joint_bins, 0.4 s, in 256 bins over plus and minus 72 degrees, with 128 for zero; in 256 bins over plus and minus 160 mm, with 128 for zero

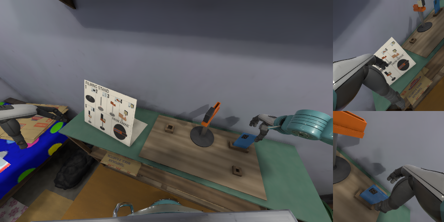R joints 96 91 -113 124 41 -55 72, 403 -436 188, -1 0 -100, 94 -34 0, 74, tips 15 2 124, 21 91 125, 4 91 125. L joints 1 56 38 126 83 -98 -9, 347 403 322, 0 -1 -100, -87 49 0, 96, tips 15 12 123, 21 -106 124, 4 -106 125. Torso joints 385. Base. Camera 124 -3 641, 69 -2 -73, -3 -100 0

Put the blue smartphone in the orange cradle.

119 123 123 123 114 136 142 124 128 140 128 128 116 128 128 115 128 128 128 128 128 128 128 128 255 128 128 128 128 128 128 128 128 128 128 128 128 128
